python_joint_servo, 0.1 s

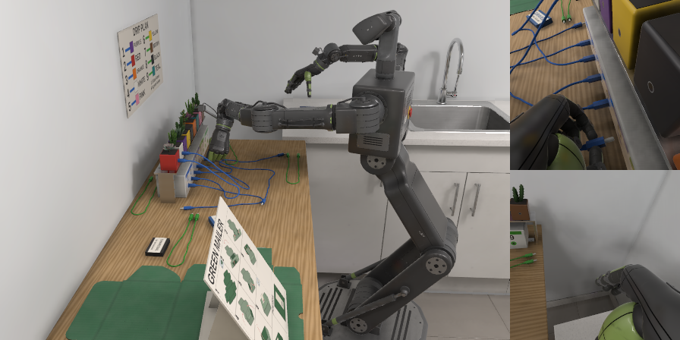R joints -2 99 14 127 -97 55 -111, 430 -300 198, 11 41 -90, 96 -27 0, 96, tips 15 -12 123, 21 106 124, 4 106 125, -13 107 122, -28 104 102. L joints 84 10 -96 52 63 -100 170, 632 177 22, 44 2 -90, 46 -87 20, 1, tips 17 -35 106, 19 -56 107, 7 -45 63, -10 -43 56, -22 -42 51. Torso joints 433. Base. Camera -227 1675 764, 37 -83 -41, -92 -40 -1
right.servo_j([-0.043, 1.733, 0.251, 2.220, -1.688, 0.954, -1.931])
right.gripper.move(0.096)
right.move_thumb(0.015, -0.012, 0.123)
right.move_index(0.021, 0.106, 0.124)
right.move_middle(0.004, 0.106, 0.125)
right.move_ring(-0.013, 0.107, 0.122)
right.move_little(-0.028, 0.104, 0.102)
left.servo_j([1.473, 0.181, -1.669, 0.916, 1.092, -1.751, 2.963])
left.gripper.move(0.001)
left.move_thumb(0.017, -0.035, 0.106)
left.move_index(0.019, -0.056, 0.107)
left.move_middle(0.007, -0.045, 0.063)
left.move_ring(-0.010, -0.043, 0.056)
left.move_little(-0.022, -0.042, 0.051)
torso.move(0.433)
base.move(0.000, 0.000, 0.000)

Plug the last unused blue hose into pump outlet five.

right.servo_j([-0.042, 1.737, 0.253, 2.219, -1.683, 0.955, -1.931])
left.servo_j([1.497, 0.196, -1.711, 0.958, 1.102, -1.722, 2.995])
left.gripper.move(0.000)
left.move_thumb(0.018, -0.045, 0.100)
left.move_index(0.020, -0.046, 0.102)
left.move_middle(0.007, -0.045, 0.062)
left.move_little(-0.021, -0.041, 0.051)
torso.move(0.431)
